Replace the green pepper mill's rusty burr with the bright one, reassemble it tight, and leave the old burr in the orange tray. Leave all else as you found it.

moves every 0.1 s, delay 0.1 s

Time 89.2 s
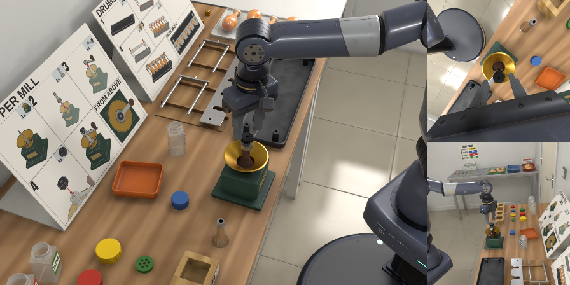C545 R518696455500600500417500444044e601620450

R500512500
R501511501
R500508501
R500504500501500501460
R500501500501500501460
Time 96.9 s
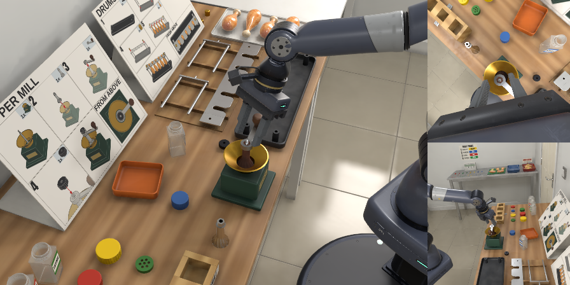C545 R518701455472594478437500578044e613617452

R500510500
R500505501
hold
hold
R501499500500500500460
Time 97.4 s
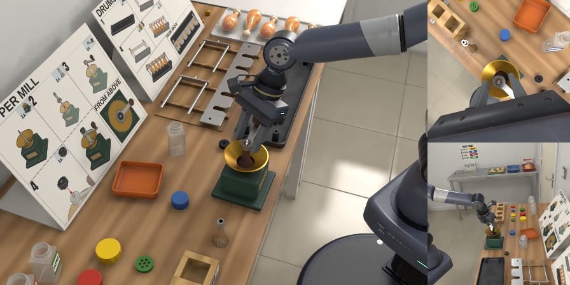C545 R518705455472594478437500578044e611618452

R501499500500500500460
R500500500500500500460
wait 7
R500501499
hold
hold
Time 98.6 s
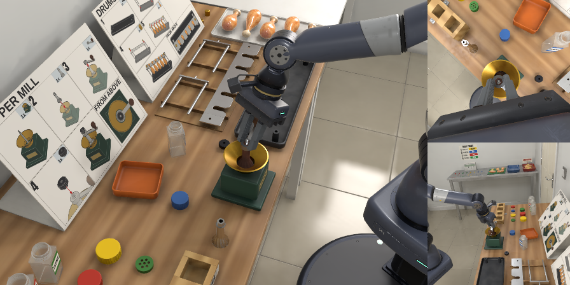C545 R518705455472594478437500578024e611618452

R500495500
R500488500
R500479500
R499473498
R493473493500501500500
R485477486500503499500
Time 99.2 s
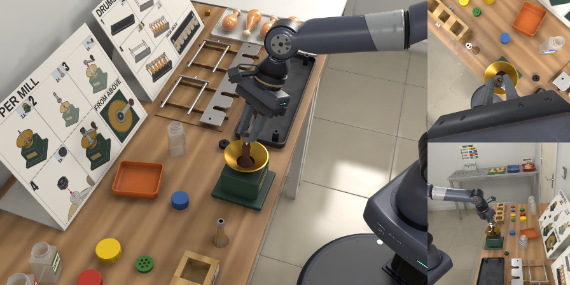C545 R518697455472594478437500578024e613617451

R474487475500506499500
R464497467501509499500
R462507465501510499500
R462515465501511499500
R464523467501511500500
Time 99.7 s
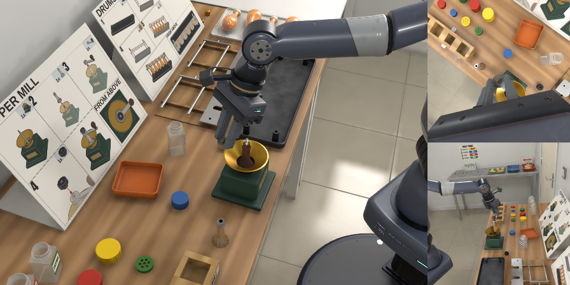C545 R503692441472595483447500585024e602620449

R466529469501511500500
R471534473501511500500
R475540477501511500500
R479546481501511500500
R483548486500511501500
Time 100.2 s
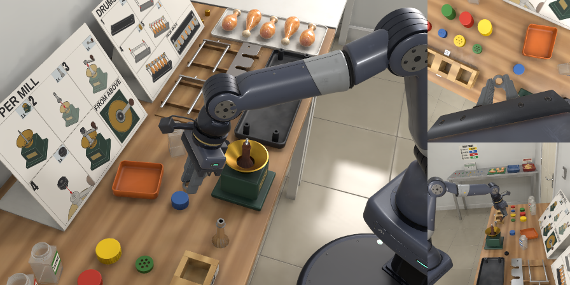C545 R485710425471595491467498594024e583629442

R489550491500509501500
R494549495501507500500
R498539498501504500500
R500527500
R501516501
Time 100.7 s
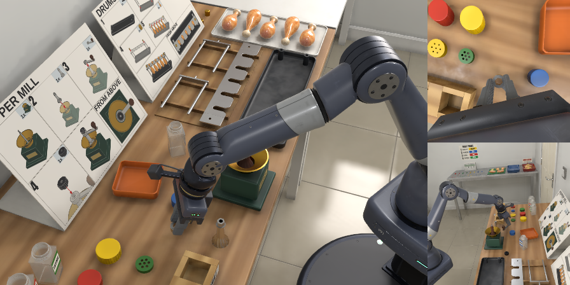C545 R479735419470595497481497598024e570639436

R501509501
hold
hold
R501502501500500500515
hold
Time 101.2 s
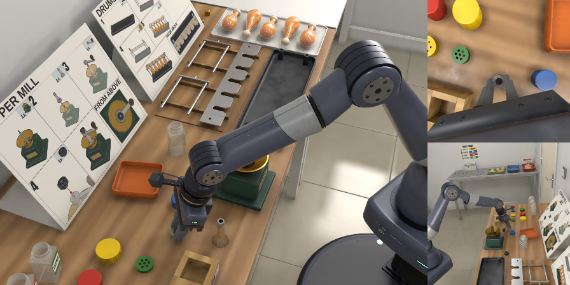C545 R479740419469595497481497598024e568640436

hold
hold
R501497500
R501489500
R502479501499501500500
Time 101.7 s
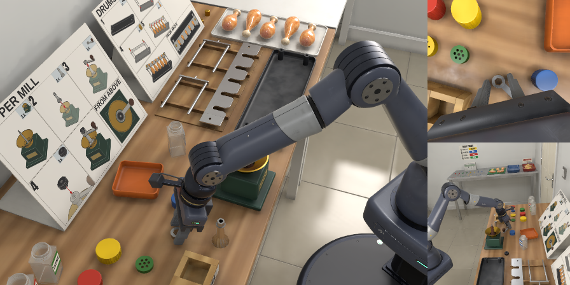C545 R479740420469595497481497598039e568640436

R508465507499504501500
R514455513500508501500
R520453519500511501500
R525457523500513501500
R529458526500514502500
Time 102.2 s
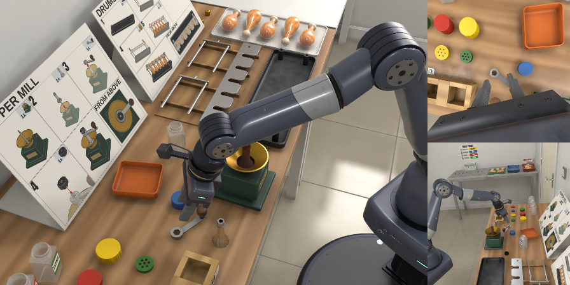C545 R484722424468595500492497600039e579631439

R530461527500514502495
R532464530500514502500
R534467531500514502500
R535470532500513503500
R536474533500513503500
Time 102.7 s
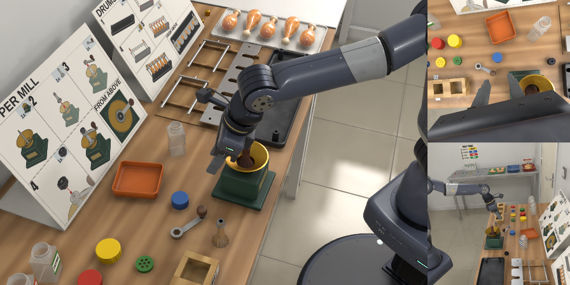C545 R501701440465593508518498598039e602620445

R533485531499511502500
R529496527500508502500
R519507518500505501500
R509513508
R503510503
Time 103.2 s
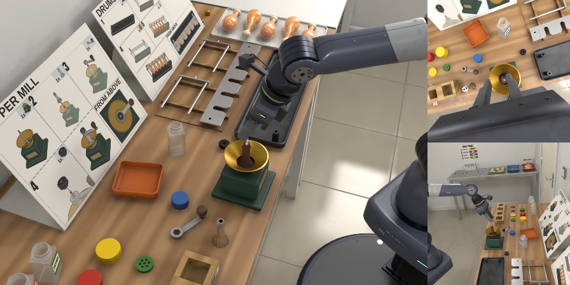C545 R517695455462592514535500594034e620616448

hold
R500500500
hold
R500501500
R500506500500501500500
R500512500
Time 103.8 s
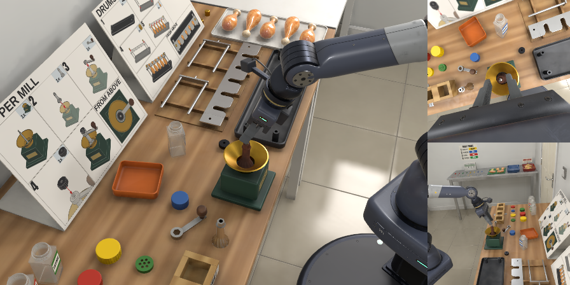C545 R518698455463592514535500593034e620616448

R500516500
R500516501
R500512501
R500507500
R500503500
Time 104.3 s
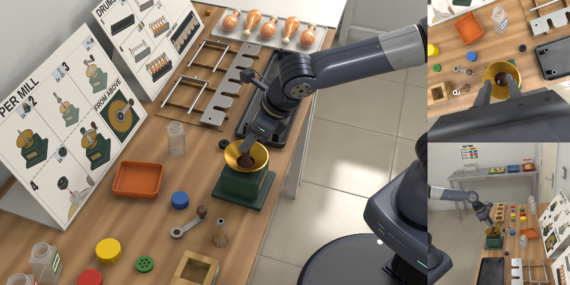C545 R518705456463592514536500593034e617617448

hold
hold
R500500500500500500466
hold
hold
hold
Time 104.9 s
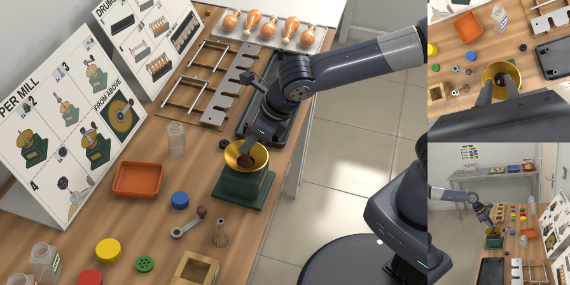C545 R518706455463592514536500593024e616617448

hold
hold
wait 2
R500491500
R500482500
R501473499
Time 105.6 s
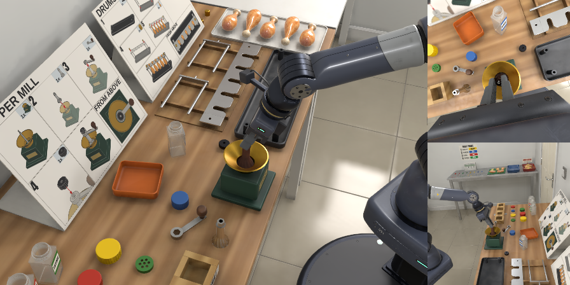C545 R518704456463592515536500593014e617617448

R500468500
R500464500
R501465500
R501466499
R499468500
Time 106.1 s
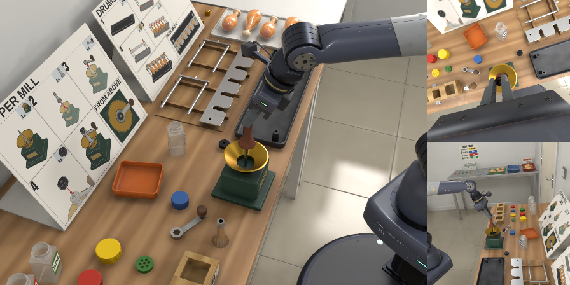C545 R518686455463592514536500593014e622616448

R492477501
R483487501500499500500
R470500501500497500500
R459510502500495500500
R453518502500493500500
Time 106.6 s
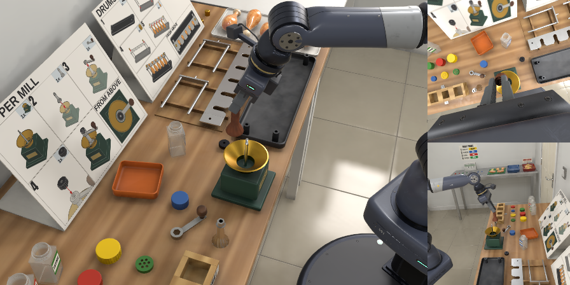C545 R508679456463592513533500594014e617617448

R453521502500493501500
R454523502500493501500
R456525502501493501500
R457526501500493501500
R457526501500492500500
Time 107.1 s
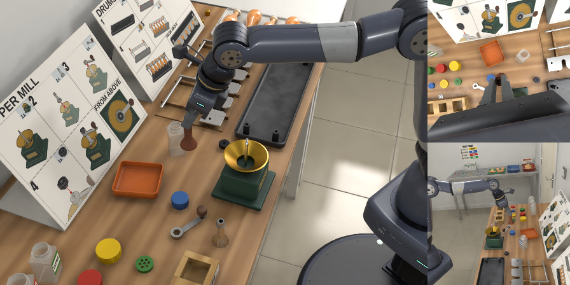C545 R483692457462592508521500598014e591624449

R458527502500492501500
R459528502500493501500
R461529502500494501500
R465530501500495501500
R476525501500497501500
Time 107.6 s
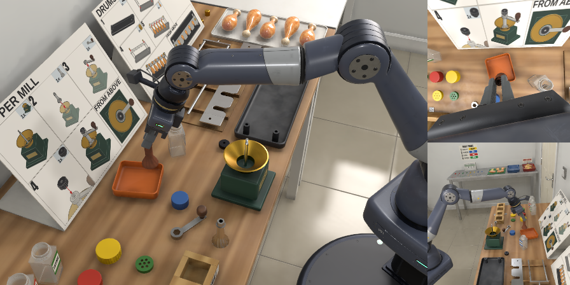C545 R460708457461592503508500600014e569639451

R487516501
R495506501
R499501500
hold
hold
hold
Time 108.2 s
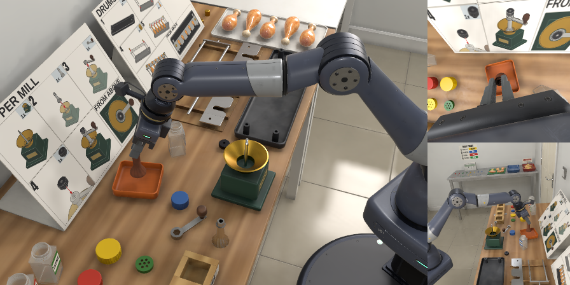C545 R454715458460592502506500600014e561647452

R502498500
R503498500
hold
R502498500
R501498500
hold
R501500500
R501505500
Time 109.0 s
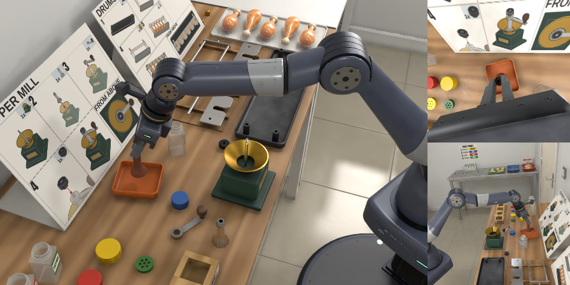C545 R454714458460592502506500600014e561646452

R501512500
R501516500
R501516500
R502512500
R502507500
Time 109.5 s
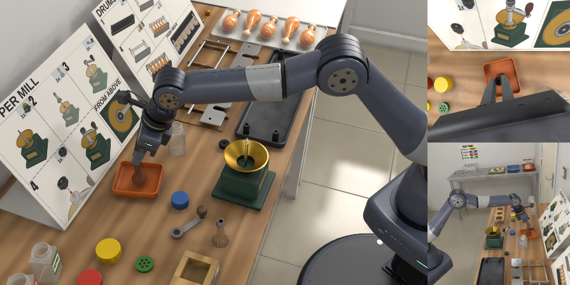C545 R454721457460592502506500600014e560648452

R501502500
R501500500
hold
hold
R501499500
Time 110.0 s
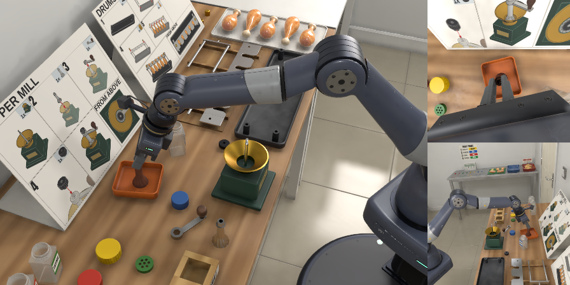C545 R455724457460592502506500600014e560648452

R501500500
hold
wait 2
R501500500500499500520
hold
hold
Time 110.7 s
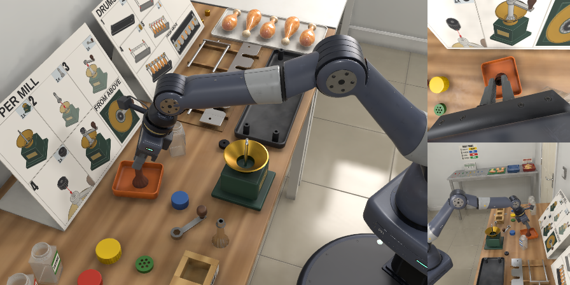C545 R455724457460592502505500600019e560648452

hold
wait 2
R501498500
R501490500
R502482499
R508478495501499500500
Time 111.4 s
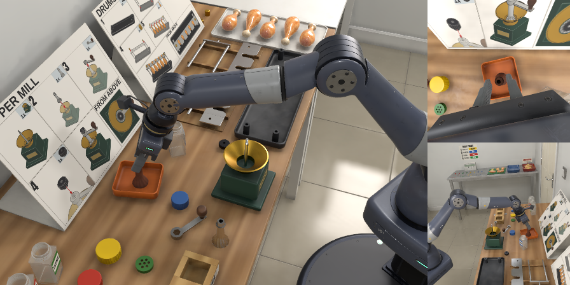C545 R454723457460592502505500600034e560648452

R514478489501495499500
R525482479501489498500
R535488471501483497500
R540493467501480497500
R540497466501479497500
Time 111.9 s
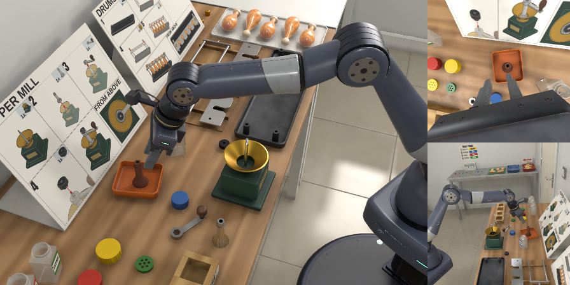C545 R465713449463593497489498599034e569638449

R540500466501479497500
R540502467500479497500
R541503466500478498500
R540504467500479498500
R539507467499480499500
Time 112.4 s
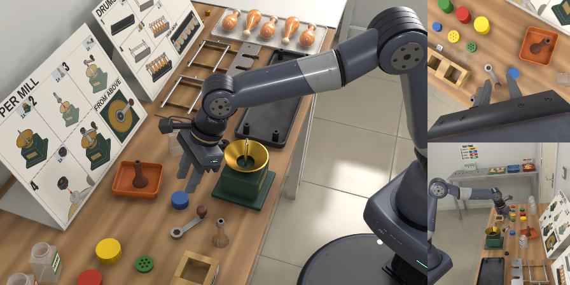C545 R486713430470594485451498587034e583628445

R536508469499482500500
R528508477499489500500
R518507486499496499500
R509505494
hold
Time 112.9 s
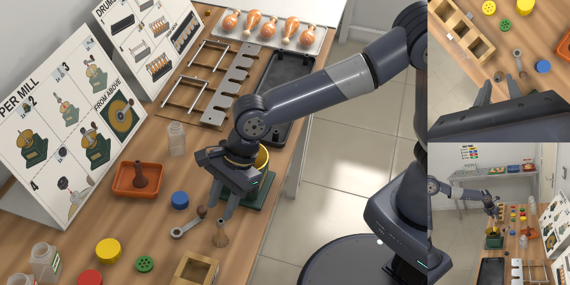C545 R503718416476594477431500572034e592624442

hold
hold
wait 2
R499500501
hold
R500500500
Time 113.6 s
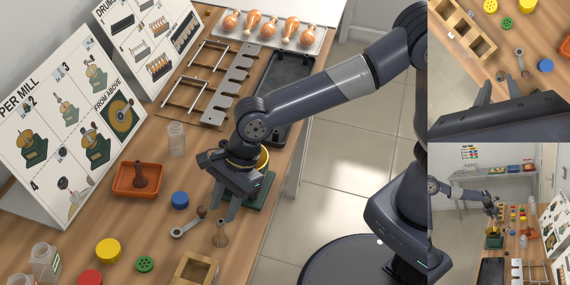C545 R504718416476594477431500572034e592624442

hold
hold
R501505500
R501510500500501501500
R501512499
R501511499500501500500
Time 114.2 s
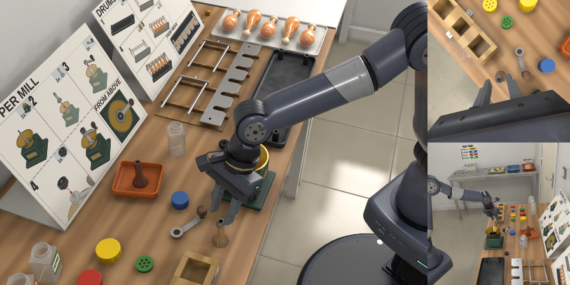C545 R504720416475594477431500573034e591624442

R500509500
R500505500
R501502500
hold
hold
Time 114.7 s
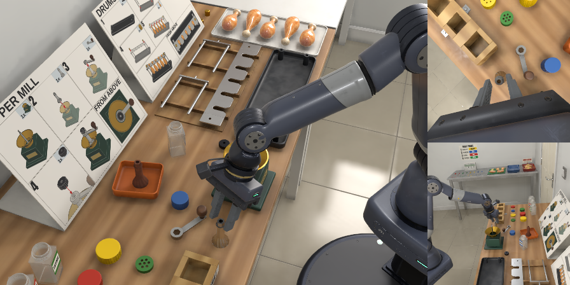C545 R504725415475594477432500573034e590625441

R500499501500500500466
hold
hold
hold
hold
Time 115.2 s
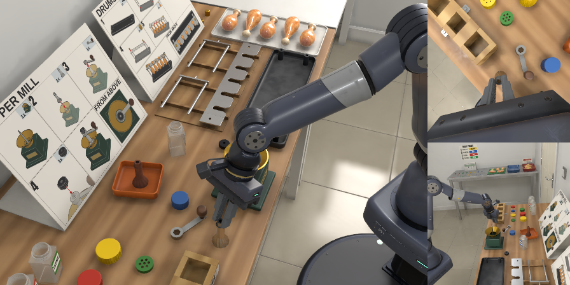C545 R504725415475594477432500573014e590625441

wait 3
R501492500
R501482501
R503468506500501500500
R505457513
R507454519500501501500
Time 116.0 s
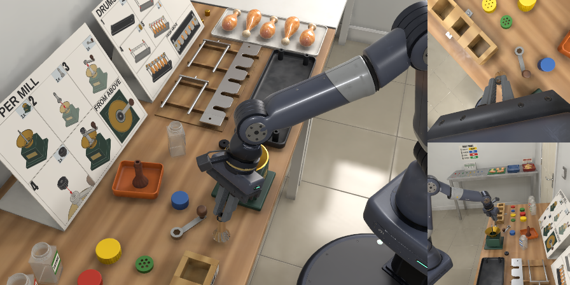C545 R504717416476594478432500574014e593623442

R509456524500502501500
R511457528500502500500
R511460529
R511462531500502500500
R512463534
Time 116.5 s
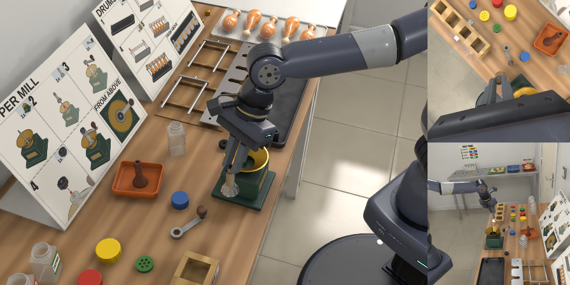C545 R509694430475594478434500575014e606619447

R514466536500502500500
R514470537
R513480535500501500500
R511490532
R508504522
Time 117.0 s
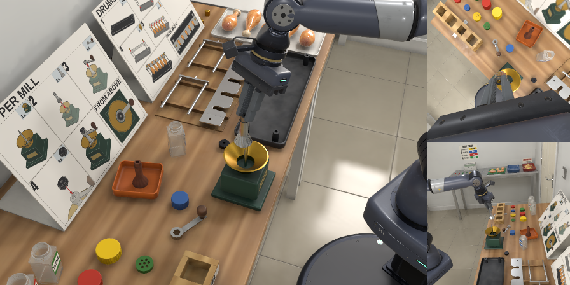C545 R516677449474594479437500577014e615617450

R504514512501501500500
R501513505
R501508502
hold
hold
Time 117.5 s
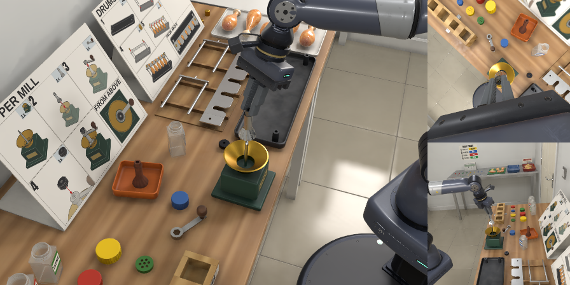C545 R518681456473594479437499578014e616617451

R500499500
hold
R500500500
R500503499
R500507499
R500508500
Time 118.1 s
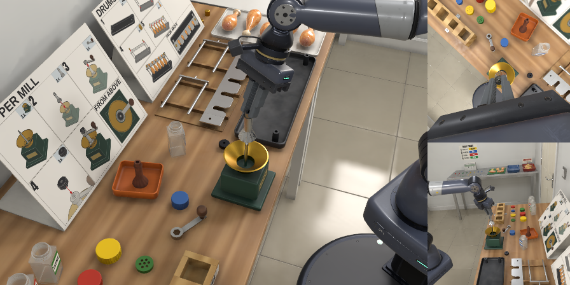C545 R518683455473594480437499578014e616617451

R500506500
R501503500
hold
hold
hold
R500506500
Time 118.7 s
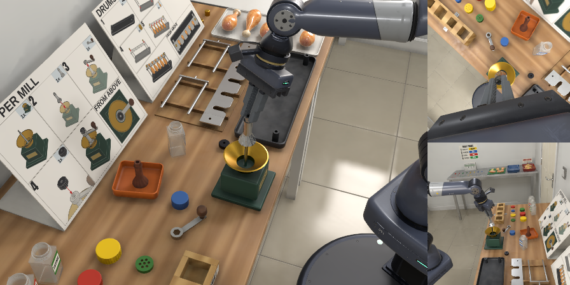C545 R518685455473594480437499578014e616617451

R500514500
R500522500
R500527500
R500529500
R501526500
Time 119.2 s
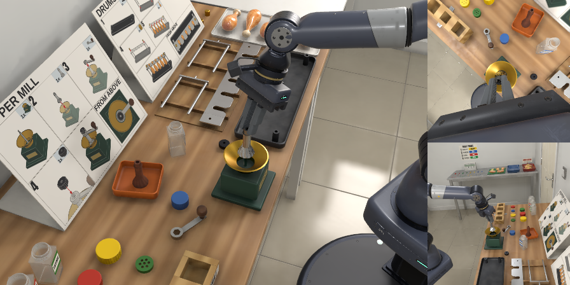C545 R518696455473594479437499578014e614617451

R500520500
R500515500
R500509500
R500505500
hold
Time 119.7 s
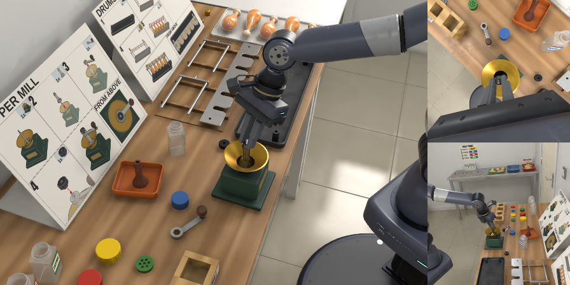C545 R518705455474594480437499578014e611618452

hold
R500501500500500500530
hold
hold
hold
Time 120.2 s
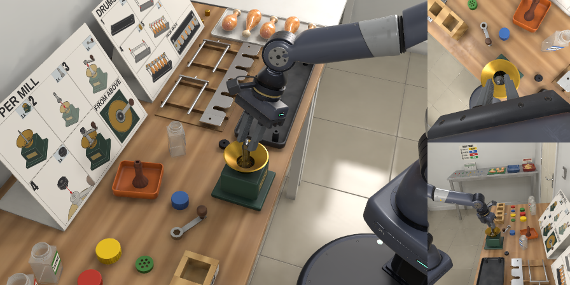C545 R518706455474594479437499578030e610618452

hold
hold
R501498500
R501492500
R500484500
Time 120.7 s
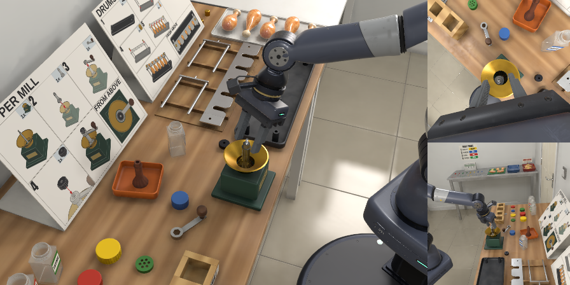C545 R518705455474594479437499578044e610618452

R500478499
R497477497
R490486491499502499500
R482498483499504499500
R474511476500507500500
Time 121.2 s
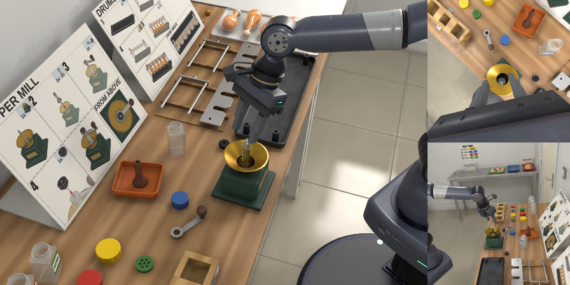C545 R515696452474594479439500579044e612618451

R470519473500511500500
R469524472500512500500
R470526472500512501500
R470528472500512501500
R470528473500513501500
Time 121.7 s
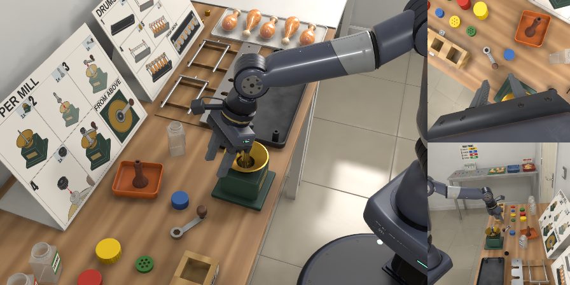C545 R499708437470594486457500590044e597622448

R471528474499513502500
R472530474499512502500
R473530476499511502500
R475529478499509502500
R482523484500506501500
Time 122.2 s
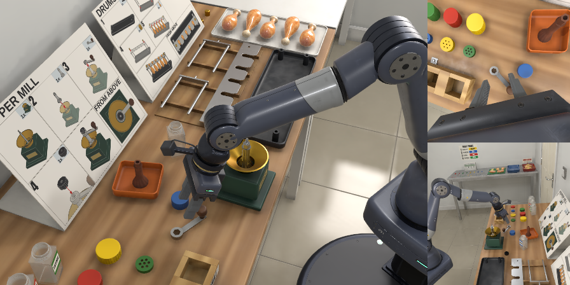C545 R483725423466594492478500597044e580631441

R489516490
R496507496
R500501499
hold
hold
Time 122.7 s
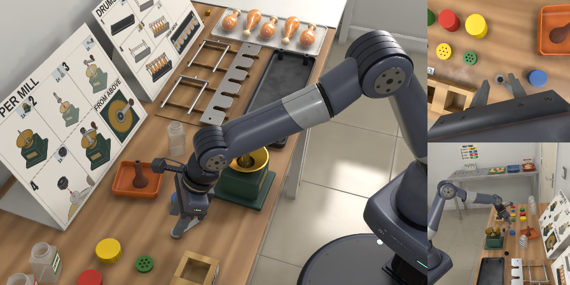C545 R479731419465594494481500598044e573636437

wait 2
R501506500
R501514500499499500500
R501518501
R501516501
R501512500
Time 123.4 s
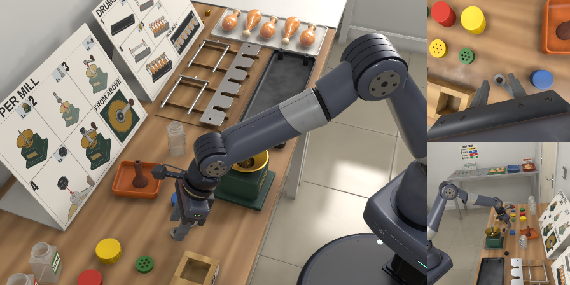C545 R479737419466594493480500598044e571638437

R501507500
hold
hold
R501499501500499500460
R501499501500499500460
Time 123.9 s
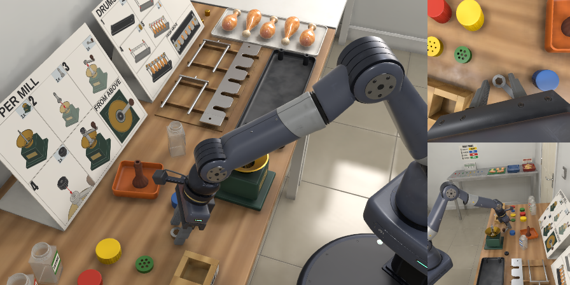C545 R479740419466594493480500598042e570639437

R500499500500500500462
R500499500
hold
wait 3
R501491501
R502479501
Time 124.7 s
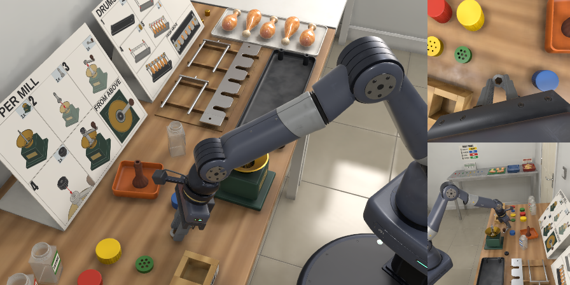C545 R479740419466594493480500598024e570639437

R503464502501497500500
R506454504503494500500
R510450509503492500500
R515450513504491500500
R520453518504490500500
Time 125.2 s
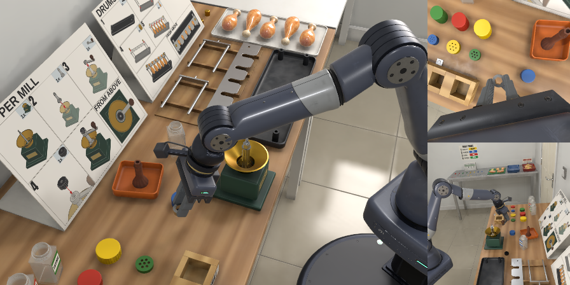C545 R482718422466594493470497595024e578632439

R525459522504490499500
R529464527504490499500
R533470529504490499500
R536476532504490499500
R538482534505489499500
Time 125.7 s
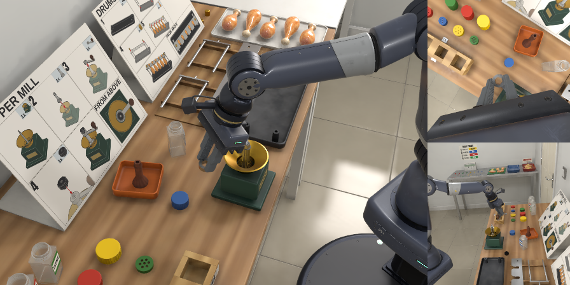C545 R497698436468595493452490587024e596622445

R538489535504490499500
R538494534504491499500
R532500529
R523505521501498500500
R511507511501499500500
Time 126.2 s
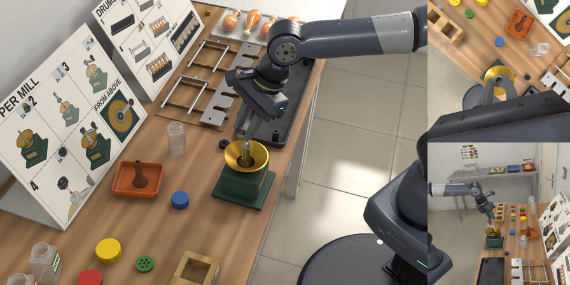C545 R516694453469595494440486579024e615617449

R503507503
R500504500
hold
hold
R500506500
R499513500
